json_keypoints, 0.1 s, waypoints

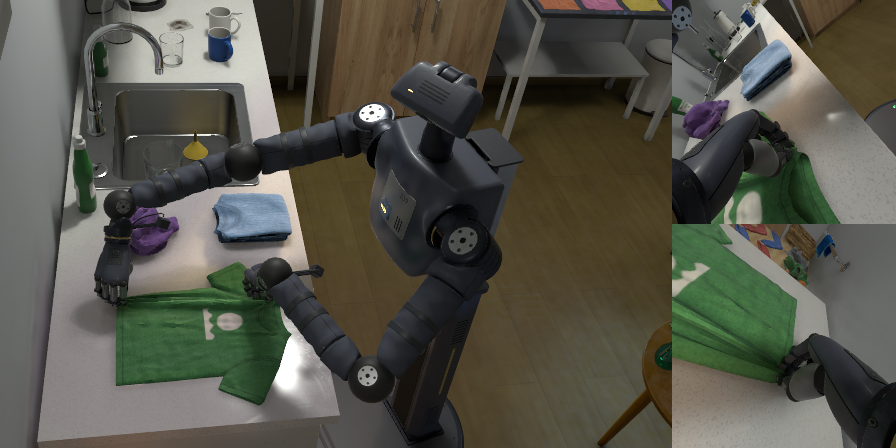R 712 -174 15, 0 0 -100, 41 91 0, 0, tips 16 44 121, 19 59 125, 4 57 124, -12 54 122, -28 57 110. L 391 -64 15, 0 -1 -100, 15 99 -1, 0, tips 16 -45 121, 22 -59 125, 4 -58 124, -12 -54 122, -27 -56 109. Base. Camera 917 1126 1434, -37 -65 -66, -91 41 11
{"right": {"points": [711.8, -174.6, 134.9, 708.3, -183.4, 14.8, 716.5, -165.2, 14.9], "thumb": [15.6, 44.3, 121.3], "index": [19.4, 59.5, 124.7], "middle": [4.0, 57.0, 123.8], "ring": [-12.3, 54.5, 121.8], "little": [-27.8, 56.7, 109.6]}, "left": {"points": [390.8, -63.0, 134.5, 392.7, -54.3, 14.4, 389.6, -74.0, 14.6], "thumb": [16.5, -44.5, 121.3], "index": [21.7, -58.8, 124.7], "middle": [4.4, -57.9, 124.2], "ring": [-12.2, -53.8, 121.8], "little": [-27.3, -55.7, 109.4]}, "base": [0.0, 0.0, 0.000]}

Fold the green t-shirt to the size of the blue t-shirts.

{"right": {"points": [712.3, -174.4, 139.7, 708.2, -183.8, 19.8, 716.4, -165.6, 19.7], "thumb": [20.6, 78.3, 100.3], "index": [20.3, 37.2, 114.5], "middle": [5.1, 46.7, 119.7], "ring": [-12.4, 54.4, 121.8], "little": [-27.8, 55.7, 109.6]}, "left": {"points": [391.4, -63.1, 139.6, 392.7, -53.3, 19.6, 389.6, -73.1, 19.6], "thumb": [20.5, -77.3, 100.9], "index": [19.6, -34.7, 113.7], "middle": [4.9, -47.7, 119.5], "ring": [-12.2, -53.5, 121.7], "little": [-27.1, -55.8, 109.4]}, "base": [-0.1, 0.0, 0.000]}
